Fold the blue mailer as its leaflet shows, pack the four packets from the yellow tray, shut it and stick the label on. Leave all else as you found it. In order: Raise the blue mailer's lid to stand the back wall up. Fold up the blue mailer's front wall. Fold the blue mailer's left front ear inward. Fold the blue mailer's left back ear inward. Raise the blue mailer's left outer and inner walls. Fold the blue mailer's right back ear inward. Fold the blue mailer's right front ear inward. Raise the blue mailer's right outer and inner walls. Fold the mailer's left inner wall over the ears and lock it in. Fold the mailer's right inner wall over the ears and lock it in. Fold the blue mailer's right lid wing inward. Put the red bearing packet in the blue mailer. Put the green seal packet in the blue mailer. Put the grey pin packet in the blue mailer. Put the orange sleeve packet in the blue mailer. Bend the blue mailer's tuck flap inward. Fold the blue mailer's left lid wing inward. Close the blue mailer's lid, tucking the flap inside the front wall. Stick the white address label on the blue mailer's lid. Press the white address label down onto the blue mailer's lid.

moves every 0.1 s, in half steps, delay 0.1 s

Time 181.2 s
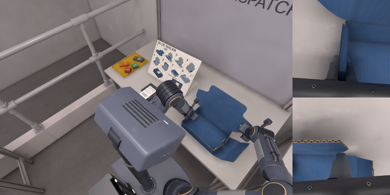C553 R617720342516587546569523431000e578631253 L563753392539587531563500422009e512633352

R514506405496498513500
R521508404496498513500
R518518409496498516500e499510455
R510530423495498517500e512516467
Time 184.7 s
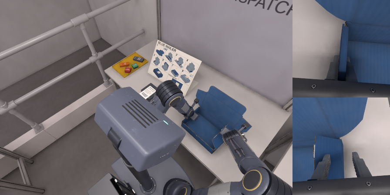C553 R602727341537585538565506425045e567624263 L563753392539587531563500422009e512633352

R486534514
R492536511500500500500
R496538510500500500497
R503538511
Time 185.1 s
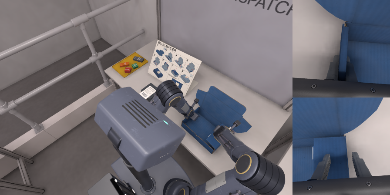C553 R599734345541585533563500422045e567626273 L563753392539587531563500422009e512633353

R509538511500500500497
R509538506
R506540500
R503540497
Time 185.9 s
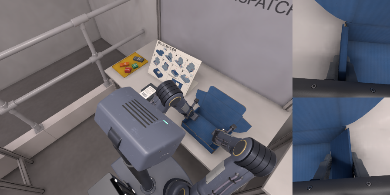C553 R601748347541585534563500422039e572633286 L563753392539587531563500422009e512633352

R504500493499500499497
R507500490
R508498489500500500497
hold
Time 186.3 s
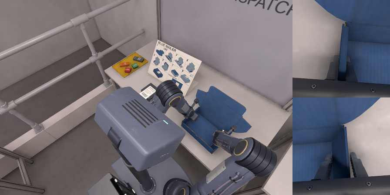C553 R601750346541585533563500422037e573633285 L563753392539587531562500422009e512633352

hold
R506498494499502499497
hold
R504498496500502497497
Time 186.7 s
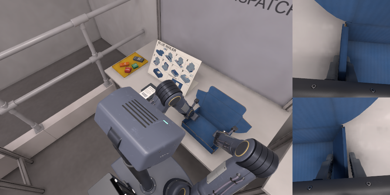C553 R602750345540585534563501423033e573633284 L563753392539587531562499422009e512633353

hold
R506498494499502499497
hold
R507496496499500499497
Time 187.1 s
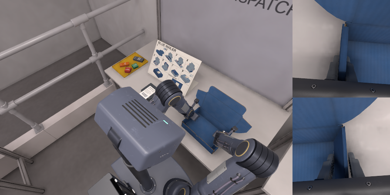C553 R602750345540585534563501422029e573633285 L563753392540587530562499422009e512633353

hold
R506496494499502496497
hold
R506498494500502497497
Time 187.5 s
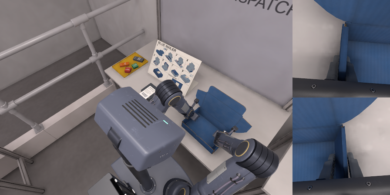C553 R602750345540585534563501423025e573633284 L563753392540587530562499422009e512633353

hold
R504498496499502499497
hold
R504496496499502499497
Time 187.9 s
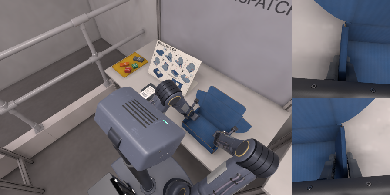C553 R602750345540585534563501422023e573633285 L563753392540587530562499422009e512633353

R504496496500500497497
R504496496500500497497
R503498497499500499497
R503498497499502499497
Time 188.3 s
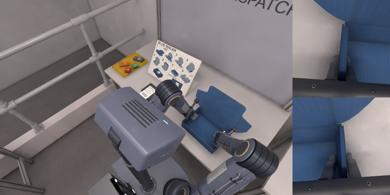C553 R602750345541585534563501423021e573633284 L563753392540587530562499422009e512633353

R503498497499502499497
R503496497499500499497
R503496497500500500497
R500496497501500499497
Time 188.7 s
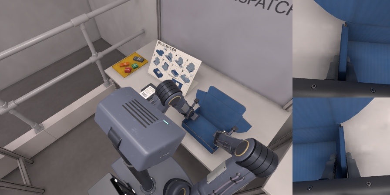C553 R602750344541585533563500422019e573633285 L563753392540587531562499422009e512633353

hold
hold
R501498499
hold
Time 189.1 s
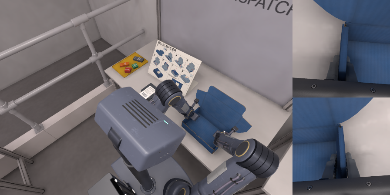C553 R602750344541585534563500422017e573633284 L563753392540587531562499422009e512633353

hold
hold
hold
R501498499499500499497
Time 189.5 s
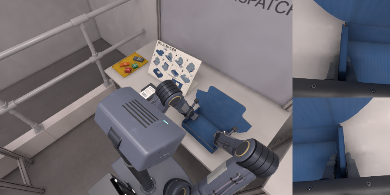C553 R602750344541585534563500422017e573633285 L563753392539587531562499422009e512633353

R503500500499500499497
R503500500500500500497
R503498500500500500497
R501498499500500500497
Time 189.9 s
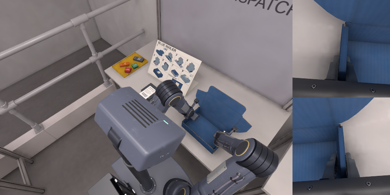C553 R603750345541585534563500423016e573633285 L563753392539587531563499422009e512633353

R501498499499500499497
R501498499499502499497
R501498499501500499497
R500504500501500499497
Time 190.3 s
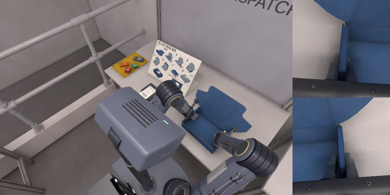C553 R603750344541585533563500422014e573633285 L563753392539587531563499422009e512633353

R500512500500500500497
R500518500500500500497
R499524499500500500497
R499528499499500501497
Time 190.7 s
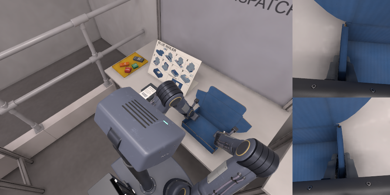C553 R603751344541584534563500422013e575634285 L563753392539587531563500422009e513633352

R497532500499500501497
R497532500500498500497
R499528501
hold
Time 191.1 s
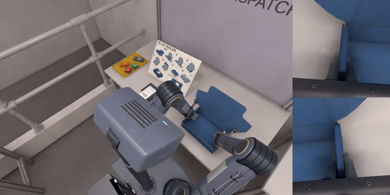C553 R603753344540586532562500422011e575635287 L563753392539587531563500422009e513633352

hold
R500524503503500497497
hold
hold
R499516501
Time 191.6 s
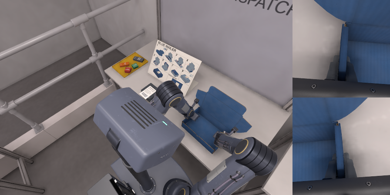C553 R603753344540586532562500422010e575635287 L563753392539587531563500422009e513633352

R499508501
R499500501
R499494501
R500492503
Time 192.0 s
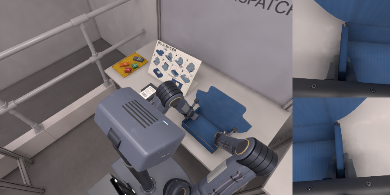C553 R603753344540586532562500422010e575635286 L563753392539587531563500422009e512633352

R500494503504498496497
R500494503504500496505
R500496503
R500504503
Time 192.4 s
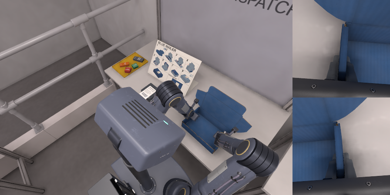C553 R603753344540586533563500422009e575635286 L563753392539586532563500422009e512633352

R500512503
R500520503
R500524503
R499526501
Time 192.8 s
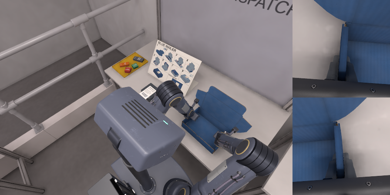C553 R603753344540586532563500422009e575635286 L563753392539587531563500422009e513633352

R500526500503500497500
hold
hold
R499524501
